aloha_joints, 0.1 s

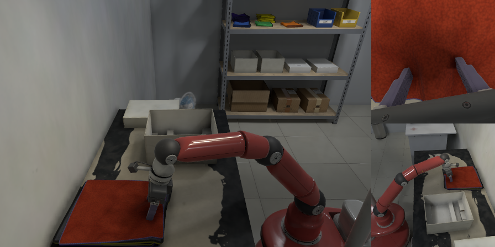R joints -14 33 8 50 -8 80 13, 672 188 773, 29 4 -96, 12 -99 0, 71. Torso joints 177. Camera 541 810 1453, 2 -86 -51, -100 -2 -1
[-0.249, 0.577, 0.136, 0.877, -0.141, 1.402, 0.232, 0.65, 0.177]

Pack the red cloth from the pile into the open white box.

[-0.250, 0.583, 0.136, 0.864, -0.141, 1.411, 0.231, 0.65, 0.177]
